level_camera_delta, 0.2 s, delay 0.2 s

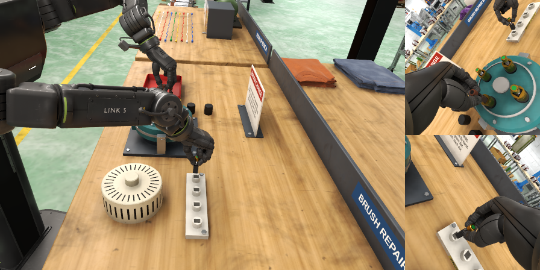R 18 472 581, 0 100 0, 91 0 42, 3, tips 13 32 104, 20 49 105, 6 45 105, -9 35 51, -18 33 46. L -91 402 843, 0 100 0, -94 0 35, 3, tips 13 -32 104, 20 -49 105, 6 -46 105, -8 -35 51, -18 -34 46. Base. Camera 1435, 4 56 83, 100 -7 0

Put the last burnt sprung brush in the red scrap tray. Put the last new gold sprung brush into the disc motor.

R491408525500500500497t500502499i500499500m500499500r500500500l500500500 L492456546500500500497t501496499i500502499m500502499r500500500l500500500 B500500500
